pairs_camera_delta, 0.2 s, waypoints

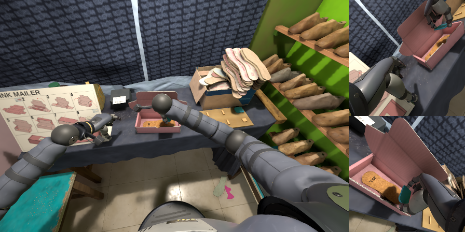R -43 4 683, 11 64 76, -4 -76 65, 31, tips 15 16 124, 15 78 125, 7 45 63, -10 43 56, -22 42 51. L -294 59 643, 9 42 90, -31 87 -38, 61, tips 15 5 124, 15 -99 126, 6 -44 75, -10 -40 66, -21 -39 59. Base. Head -10 50. Camera 1377, 0 -64 -77

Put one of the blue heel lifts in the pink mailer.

R: position x=-32 y=-1 z=+10 rotation rx=+0.5 ry=+0.6 rz=+1.3 grip=-15 thumb thumb_x=+1 thumb_y=+8 thumb_z=-1 index index_x=+1 index_y=-8 index_z=-1 middle middle_x=+0 middle_y=+0 middle_z=+0 ring ring_x=+0 ring_y=+0 ring_z=+0 little little_x=+0 little_y=+0 little_z=+0 | L: position x=+0 y=+0 z=+0 grip=-1 thumb thumb_x=+0 thumb_y=+0 thumb_z=+0 index index_x=+0 index_y=+0 index_z=+0 middle middle_x=+0 middle_y=+0 middle_z=+0 ring ring_x=+0 ring_y=+0 ring_z=+0 little little_x=+0 little_y=+0 little_z=+1 | base forward=+0 left=+0 turn_left=+0.0
